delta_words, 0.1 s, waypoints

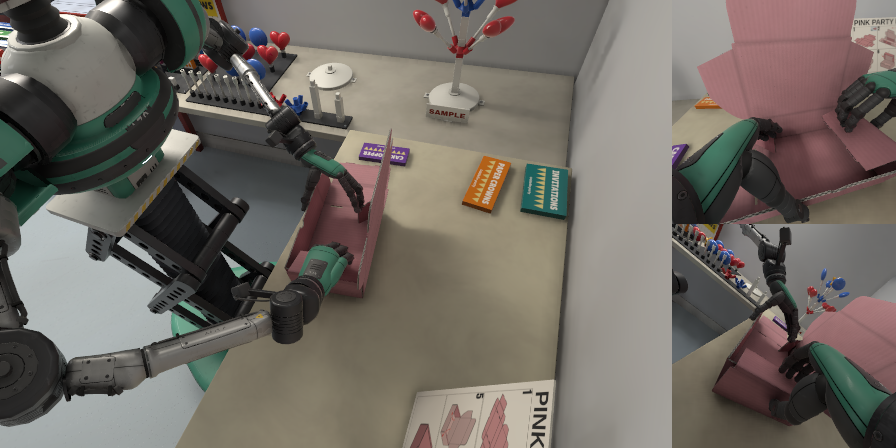R -96 703 416, 12 94 33, 30 -35 89, 40, tips 15 19 125, 21 74 125, 4 74 126, -13 74 122, -27 76 109. L -90 703 585, -3 81 -58, -98 10 18, 96, tips 15 17 121, 21 -110 122, 4 -110 123, -12 -111 119, -28 -109 99. Base. Camera 773, -9 79 61, 99 11 0

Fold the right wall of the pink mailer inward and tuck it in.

R right 3 away 3 tipaway 0 close 1t500501500i500499500m500500499l500500500 L down 1 tipleft 1t501499500i500500500m500501500r500500500l500500500 B500500501
